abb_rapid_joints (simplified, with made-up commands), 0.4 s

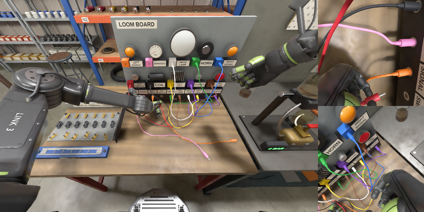R joints 107 73 -78 114 -79 82 -60, 448 -243 318, 17 81 -57, 49 -57 -66, 11, tips 18 29 107, 18 66 108, 6 43 75, -10 40 66, -22 40 60. L joints 95 20 -123 96 -132 36 52, 571 -15 50, 67 -69 -27, 3 -34 94, 1, tips 18 -35 106, 19 -56 108, 7 -45 63, -10 -43 56, -22 -42 51. Torso joints 438. Base. Head 0 47. Camera 103 -2 546, 68 0 -73, 0 -100 0
T_ROB_R: MoveAbsJ [106.9,73.0,-78.3,114.2,-78.5,81.7,-59.8], v10, fine, tool0;
T_ROB_R: g_MoveTo 10.5;
T_ROB_R: Set_thumb [17.8,28.8,106.8];
T_ROB_R: Set_index [17.7,65.7,108.1];
T_ROB_R: Set_middle [6.2,43.0,74.5];
T_ROB_R: Set_ring [-9.9,40.2,66.5];
T_ROB_R: Set_little [-21.8,39.5,59.5];
T_ROB_L: MoveAbsJ [94.9,20.0,-122.8,96.2,-132.1,35.6,51.8], v10, fine, tool0;
T_ROB_L: g_MoveTo 0.5;
T_ROB_L: Set_thumb [17.9,-35.0,105.8];
T_ROB_L: Set_index [18.6,-56.2,107.6];
T_ROB_L: Set_middle [6.8,-44.9,63.1];
T_ROB_L: Set_ring [-10.4,-42.9,56.3];
T_ROB_L: Set_little [-21.8,-41.8,51.3];
Set_torso [437.8];
Set_base [0.0,0.0,0.0];
Set_head [0.0,47.1];

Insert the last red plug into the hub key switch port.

T_ROB_R: MoveAbsJ [106.9,73.1,-78.3,114.2,-78.5,81.6,-59.8], v10, fine, tool0;
T_ROB_R: g_MoveTo 10.4;
T_ROB_R: Set_thumb [17.5,28.1,106.4];
T_ROB_R: Set_index [17.7,65.5,108.1];
T_ROB_R: Set_middle [6.2,43.1,74.7];
T_ROB_R: Set_ring [-9.9,40.3,66.3];
T_ROB_R: Set_little [-21.5,39.7,59.1];
T_ROB_L: MoveAbsJ [93.6,14.9,-123.5,85.5,-126.2,30.4,45.3], v150, fine, tool0;
T_ROB_L: g_MoveTo 0.0;
T_ROB_L: Set_thumb [19.5,-49.7,97.7];
T_ROB_L: Set_index [21.8,-42.1,98.4];
T_ROB_L: Set_middle [6.8,-45.0,63.1];
T_ROB_L: Set_ring [-10.3,-42.4,56.4];
T_ROB_L: Set_little [-21.4,-41.9,51.2];
Set_base [0.1,0.0,0.0];
Set_head [0.1,47.1];
